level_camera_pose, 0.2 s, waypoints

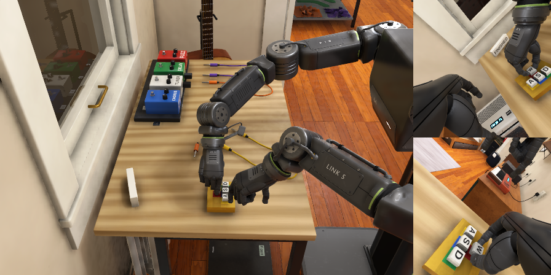R 18 752 709, 0 100 0, -5 0 -100, 6, tips 13 27 104, 13 53 105, 5 37 55, -9 35 48, -18 34 44. L 86 659 583, 0 100 0, 100 0 -2, 46, tips 13 0 105, 13 -79 105, 6 -37 62, -8 -34 55, -18 -33 50. Base. Camera 801, -1 63 78, 100 1 0
R504688427500600500495500400006t500500500i500500500m500500500r500500500l500500500 L522665396500600500600500498046t500500500i500500500m500500500r500500500l500500500 B500500500

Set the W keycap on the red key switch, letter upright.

R504689427500600500495500400000t500507498i501494498
